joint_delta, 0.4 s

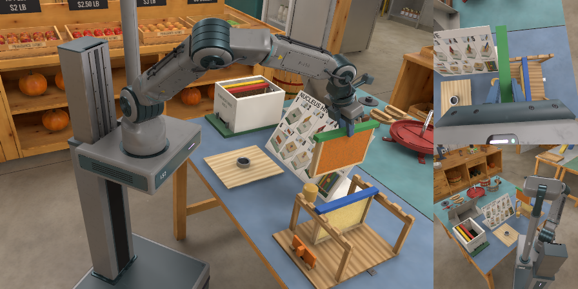R joints 25 45 60 85 -33 49 -14, 668 188 1127, 26 33 -91, 78 -63 -1, 24. Torso joints 600. Base. Camera 671 -856 1668, -32 78 -54, 91 41 5

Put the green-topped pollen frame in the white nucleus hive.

R454422503618500432621477 B500500500
